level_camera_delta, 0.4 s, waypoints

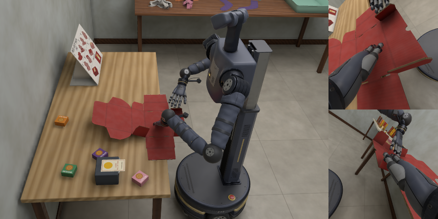R 151 1293 1657, -10 94 -34, -27 -35 -90, 30, tips 55 104 74, 28 144 96, 4 154 101, -17 145 97, -40 123 85. L 65 1284 1371, 6 99 -14, 26 -15 -95, 30, tips 55 -104 74, 27 -143 97, 4 -156 99, -17 -144 98, -40 -123 85. Base. Camera 2069, 3 62 78, 100 -4 0

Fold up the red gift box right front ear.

R487530485519480492499t500500500i499500500m501499501r500499501l500499501 L500506495495499498485t500500500i500500500m497517516r500500499 B500500500
